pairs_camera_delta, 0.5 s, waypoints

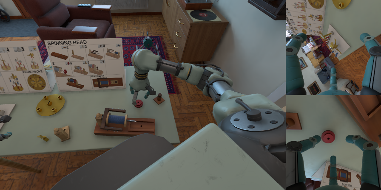R -26 11 726, -11 65 75, -98 7 -21, 70, tips 0 -43 147, 37 21 147, -37 21 146. L -568 106 487, -53 -4 85, 66 60 45, 138, tips 0 77 147, 67 -38 146, -67 -38 147. Base. Head -32 52. Camera 1429, 0 -61 -79

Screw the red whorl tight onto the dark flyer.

R: position x=+1 y=+12 z=+43 rotation rx=+3.8 ry=+2.0 rz=-7.3 grip=+1 thumb thumb_x=+0 thumb_y=+1 thumb_z=+0 index index_x=+0 index_y=+0 index_z=+0 middle middle_x=+0 middle_y=+0 middle_z=+0 | L: position x=+0 y=+0 z=-1 rotation rx=+0.0 ry=+0.0 rz=+0.0 grip=+1 thumb thumb_x=+0 thumb_y=+0 thumb_z=+0 index index_x=-1 index_y=+0 index_z=+1 middle middle_x=+0 middle_y=+0 middle_z=+0 | base forward=+0 left=+0 turn_left=+0.0
